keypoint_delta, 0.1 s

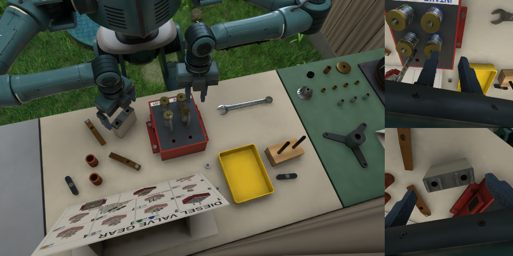R -184 768 416, -2 100 0, 53 1 85, 110. L 47 702 434, 1 99 -15, 99 0 10, 32. Base. Camera 881, 5 90 43, 100 -5 0

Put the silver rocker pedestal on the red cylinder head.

R501500501501500500501500500 L554503485500501503500501503
